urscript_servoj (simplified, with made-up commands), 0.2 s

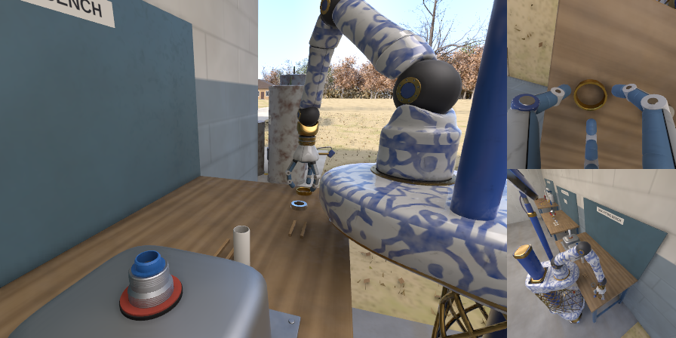R joints 18 44 -7 115 13 22 -140, 438 -163 35, 0 0 -100, -27 96 0, 69, tips 0 -43 147, 37 22 147, -37 21 147. Torso joints 578. Base. Camera -91 616 349, 69 -67 -27, -70 -72 0
servoj([0.3109, 0.7739, -0.1155, 2.0017, 0.2200, 0.3760, -2.4394])
rq_move(131)
set_thumb([0.000, -0.043, 0.147])
set_index([0.037, 0.022, 0.147])
set_middle([-0.037, 0.021, 0.147])
set_torso([0.578])
set_base([0.000, 0.000, 0.0000])

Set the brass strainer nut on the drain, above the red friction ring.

servoj([0.3161, 0.8154, -0.1084, 1.9931, 0.2366, 0.3397, -2.4549])
rq_move(130)
set_base([0.000, 0.000, -0.0002])
